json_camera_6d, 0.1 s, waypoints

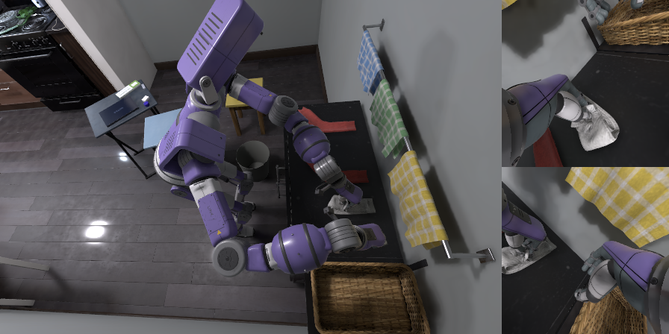R 355 234 761, 16 52 84, 97 -26 -2, 42, tips 15 18 124, 21 75 125, 4 75 125, -13 76 121. L 374 149 932, 14 52 84, -89 -31 34, 0, tips 15 -42 125, 22 -54 127, 2 -48 125, -13 -47 121. Base. Camera 1750, -15 -52 -84
{"right": {"position": [0.355, 0.234, 0.761], "rotation": [-0.205, -0.817, 0.539, 0.966, -0.257, -0.022], "gripper": 0.042, "thumb": [0.015, 0.018, 0.124], "index": [0.021, 0.075, 0.125], "middle": [0.004, 0.075, 0.125], "ring": [-0.013, 0.076, 0.121]}, "left": {"position": [0.374, 0.149, 0.932], "rotation": [-0.437, 0.798, -0.415, -0.888, -0.309, 0.339], "gripper": 0.000, "thumb": [0.015, -0.042, 0.125], "index": [0.022, -0.054, 0.127], "middle": [0.002, -0.048, 0.125], "ring": [-0.013, -0.047, 0.121]}, "base": [0.000, 0.000, 0.000]}

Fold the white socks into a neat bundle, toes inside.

{"right": {"position": [0.355, 0.233, 0.761], "rotation": [-0.200, -0.818, 0.539, 0.967, -0.252, -0.025], "gripper": 0.042, "thumb": [0.015, 0.018, 0.124], "index": [0.021, 0.075, 0.125], "middle": [0.004, 0.075, 0.125], "ring": [-0.013, 0.075, 0.121]}, "left": {"position": [0.374, 0.150, 0.934], "rotation": [-0.440, 0.797, -0.413, -0.887, -0.313, 0.340], "gripper": 0.000, "thumb": [0.017, -0.045, 0.121], "index": [0.021, -0.055, 0.125], "middle": [0.004, -0.057, 0.124], "ring": [-0.013, -0.062, 0.123]}, "base": [0.000, 0.001, 0.001]}
